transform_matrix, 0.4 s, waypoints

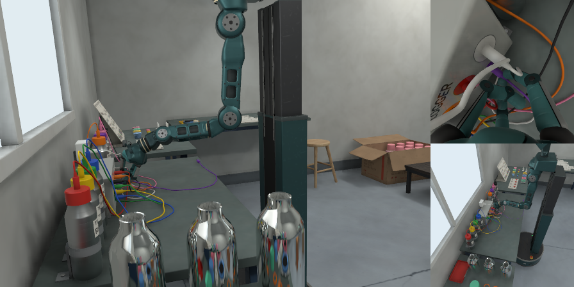R 514 -101 46, 45 -17 -88, -89 -6 -45, 16, tips 0 29 106, 9 5 152, -8 5 152. Base. Camera 498 1277 447, -25 -95 -20, -96 27 -5
matrix: -0.022 -0.891 0.454 0.514 -0.984 -0.061 -0.166 -0.101 0.175 -0.450 -0.876 0.046; gripper: 0.016; thumb: 0.000 0.029 0.106; index: 0.009 0.005 0.152; middle: -0.008 0.005 0.152
base: 0.000 0.000 0.000

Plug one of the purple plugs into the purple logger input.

matrix: -0.022 -0.890 0.456 0.513 -0.984 -0.060 -0.165 -0.101 0.174 -0.452 -0.875 0.048; gripper: 0.032; index: 0.020 0.011 0.151; middle: -0.019 0.011 0.151
base: 0.000 0.000 -0.001
